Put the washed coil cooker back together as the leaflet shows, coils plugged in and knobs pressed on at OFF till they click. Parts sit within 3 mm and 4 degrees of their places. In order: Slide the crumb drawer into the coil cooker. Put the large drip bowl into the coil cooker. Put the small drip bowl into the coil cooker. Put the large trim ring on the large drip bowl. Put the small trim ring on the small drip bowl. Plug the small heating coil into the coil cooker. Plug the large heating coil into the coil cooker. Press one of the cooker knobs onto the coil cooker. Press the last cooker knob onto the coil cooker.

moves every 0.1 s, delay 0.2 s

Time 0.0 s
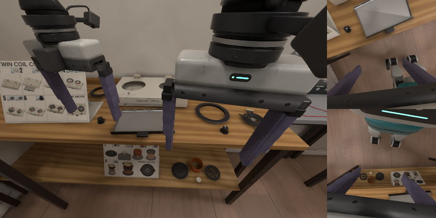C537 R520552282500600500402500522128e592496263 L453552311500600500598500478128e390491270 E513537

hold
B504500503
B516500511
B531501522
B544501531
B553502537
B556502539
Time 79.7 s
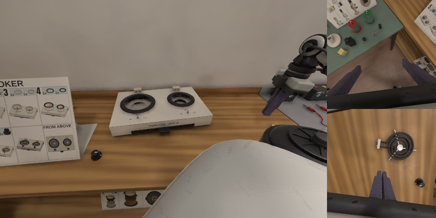C537 R617585349496600501475500403003e621533275 L366530204464593510536504593128e414500134 E452537

R528513492500501497500
R515510496
R506505499
hold
hold
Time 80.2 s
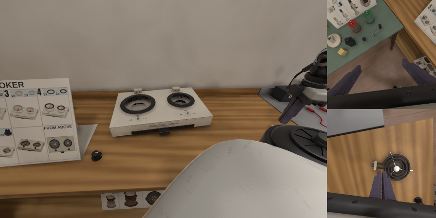C537 R631591346500600500473500404003e621535272 L366531204464593510536504593128e414501134 E452537

R500514501
R501527502
R501528502
R500522502
R500516501
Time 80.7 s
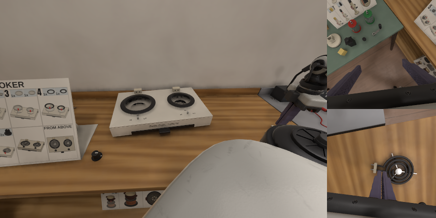C537 R631600346500600500473500404003e621538272 L366531204464593510536504593128e414501134 E452537

R500510500e501507501
R500505500
hold
hold
hold
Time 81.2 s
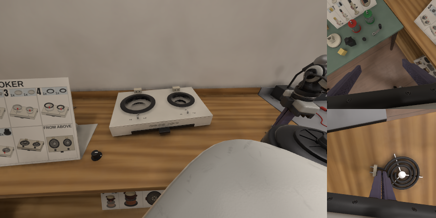C537 R631605347500600500473500404003e621540272 L366531204464593510536504593128e414500134 E452537

R500500499499500500509
hold
R500500500500500500500
hold
hold
hold
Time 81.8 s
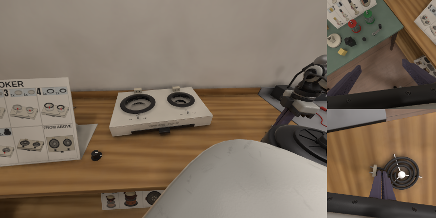C537 R631605347500600500473500404010e621539272 L366531204464593510536504593128e414500134 E452537

R500496501500500500507
R500489501
R497482505
R492478514
R486481526
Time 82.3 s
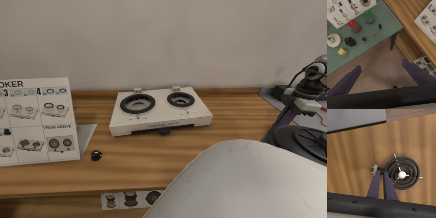C537 R631600348500600500473500404011e621538273 L366531204464593510536504593128e414500134 E452537

R479490537500498500500e495497537
R475498544500497500500e492502542
R474502546500496500500e488500546
R474504545500496500500e485499546
R473505544500495500500e482502545
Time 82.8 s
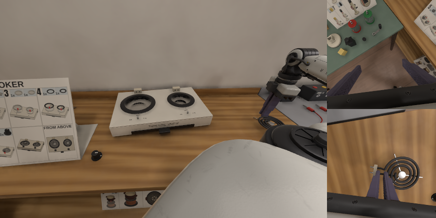C537 R619596368500600500477500403011e617535293 L366530204464593510536504593128e414500134 E452537

R472504544501495500500e480503542
R471505544501494500500
R470502543501494500500
R469499541500494499500
R466493537500493499500
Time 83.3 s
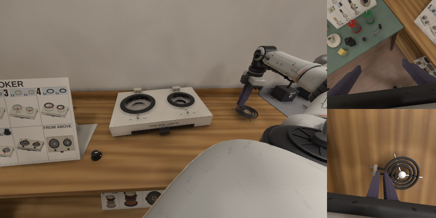C537 R603598392499600500487500401011e605537317 L366531204464593510536504593128e414500134 E452537

R462487532501493500500
R459482524501494500500
R456478514500494499500
R454477505500493499500
R453478498501493500500
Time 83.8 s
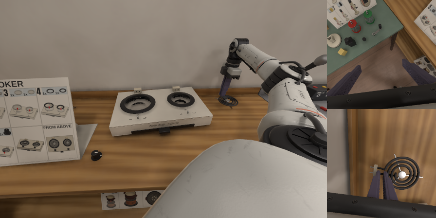C537 R582591407499600500500500400009e587538333 L366530204464593510536504593128e414500134 E452537

R452481493500494500500
R451484490500495500500
R450487490500495500500
R451489489499495500500e486496506
R449491488499496501500
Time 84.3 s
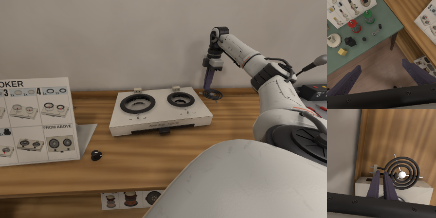C537 R555581403500600501511501401011e582538337 L366530204464593510536504593128e414500134 E452537

R449492488499497500500
R449495489499498500500
R448498491
R456502494
R470506499
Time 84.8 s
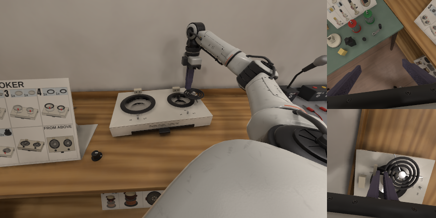C537 R527579397500600500516500401011e570538342 L366531204464593510536504593128e414501134 E452537

R484507502
R494503501
R499500500
hold
hold
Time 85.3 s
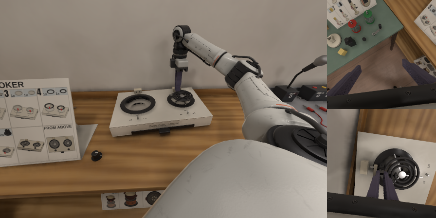C537 R518581397500600500516500401011e565538343 L366531204464593510536504593128e414501134 E452537

R500505501501499500500
R500510501
R500510502500499500500
R499507503
R499505504
R499502506
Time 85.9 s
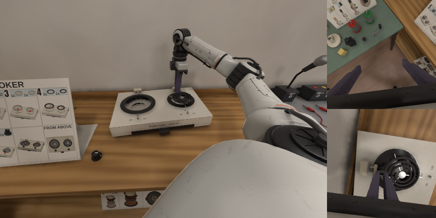C537 R518585398500600501517501401011e565539343 L366531204464593510536504593128e414501134 E452537

R499500507
R499500506
hold
hold
hold
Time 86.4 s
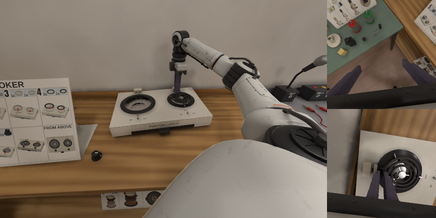C537 R518586401500600500517500401011e562539344 L366531204464593510536504593128e414501134 E452537

R499499504
R499499507
R499499508
R499499508
R498499509
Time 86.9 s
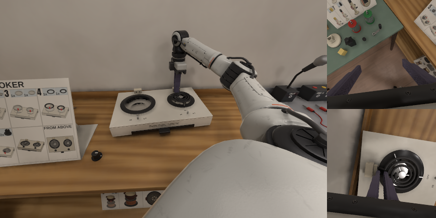C537 R517586402500600499517499402011e560539345 L366531204464593510536504593128e414501134 E452537

R498499510
hold
hold
hold
R499499505
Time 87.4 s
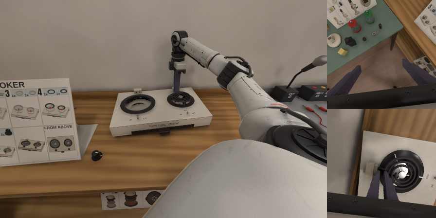C537 R517586403500600498517498402011e558539345 L366531204464593510536504593128e414501134 E452537

R500499501
R500499499
R500499498
R500499498
hold
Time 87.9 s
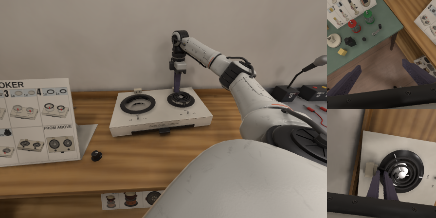C537 R517586402500600500517500401011e561539344 L366531204464593510536504593128e414501133 E452537

hold
R500499498501500500494
hold
hold
hold
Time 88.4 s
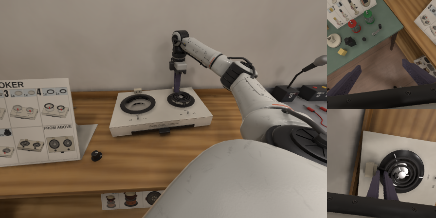C537 R517586402500600501517501401011e561539344 L366531204464593510536504593128e414501133 E452537

R500500499500500500506
hold
R500495500
R500485500
R504479496
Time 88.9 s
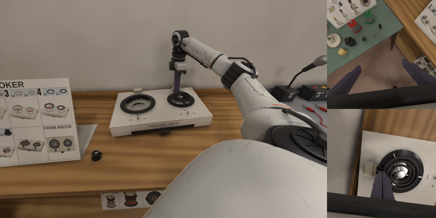C537 R517585402500600501517501401002e561539344 L366531204464593510536504593128e414501134 E452537

R510478489
R519482482500500501500
R529490474499500503500
R536496471499500504500
R540498472499500504500
